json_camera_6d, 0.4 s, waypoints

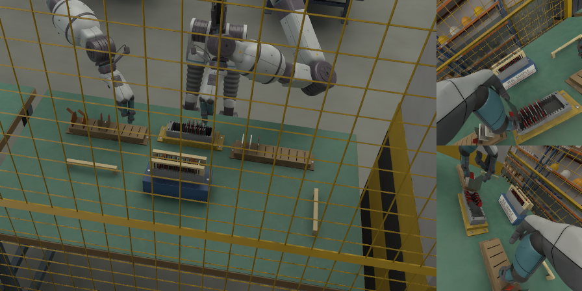R -349 -124 1925, -6 69 72, 53 63 -56, 42, tips 21 15 153, 22 101 154, 9 54 92. L -41 -120 1886, -6 70 71, 14 -70 70, 29, tips 22 -24 153, 22 -92 154, 8 -56 80. Base. Camera 1420, 6 -70 -71
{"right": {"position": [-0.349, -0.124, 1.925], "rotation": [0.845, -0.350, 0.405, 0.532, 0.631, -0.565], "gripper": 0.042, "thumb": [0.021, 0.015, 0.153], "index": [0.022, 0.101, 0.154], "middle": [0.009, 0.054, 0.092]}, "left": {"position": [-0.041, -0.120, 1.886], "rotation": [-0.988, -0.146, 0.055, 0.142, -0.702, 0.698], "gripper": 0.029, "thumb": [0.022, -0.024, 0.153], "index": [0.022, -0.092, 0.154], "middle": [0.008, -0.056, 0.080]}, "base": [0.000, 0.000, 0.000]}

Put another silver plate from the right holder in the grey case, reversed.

{"right": {"position": [-0.404, -0.127, 1.924], "rotation": [0.998, 0.037, 0.048, 0.007, 0.713, -0.701], "gripper": 0.043, "thumb": [0.021, 0.015, 0.153], "index": [0.022, 0.101, 0.154], "middle": [0.009, 0.054, 0.092]}, "left": {"position": [-0.104, -0.134, 1.893], "rotation": [-0.988, -0.145, 0.056, 0.143, -0.701, 0.698], "gripper": 0.014, "thumb": [0.021, -0.029, 0.152], "index": [0.022, -0.086, 0.153], "middle": [0.008, -0.056, 0.080]}, "base": [0.000, 0.000, 0.000]}
